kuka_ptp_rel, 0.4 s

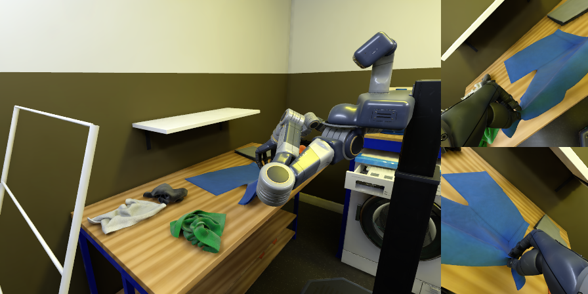R joints 49 65 -78 124 43 -98 60, 426 -150 930, -6 0 -100, 100 0 -6, 0, tips 16 39 125, 21 53 127, 6 54 126, -13 47 122, -28 49 110. L joints 70 78 -64 139 71 -99 56, 347 209 996, -5 0 -100, -100 5 5, 0, tips 14 -41 125, 22 -54 127, 3 -53 125, -13 -47 121, -28 -49 109. Torso joints 533. Base. Camera -110 1013 1354, 64 -72 -28, -75 -66 -3

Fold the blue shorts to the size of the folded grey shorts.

R: PTP_REL {A1 -0.62, A2 3.69, A3 3.02, A4 2.55, A5 5.94, A6 -3.59, A7 2.91}
L: PTP_REL {A1 1.23, A2 12.46, A3 7.68, A4 -1.82, A5 14.86, A6 1.66, A7 3.79}
